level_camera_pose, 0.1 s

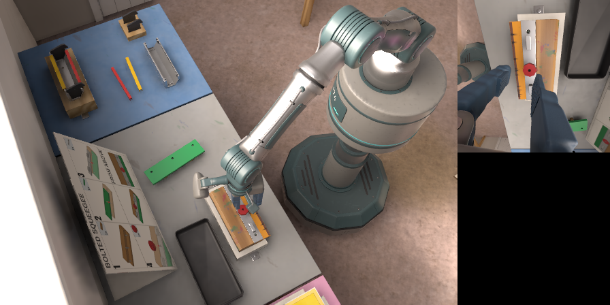R 42 1152 449, 1 100 1, -99 1 -16, 42. Base. Camera 2111, 1 88 47, 100 -1 0
R511788362501600501401501484042 B500500500

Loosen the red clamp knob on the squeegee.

R509793361500600500400500491042
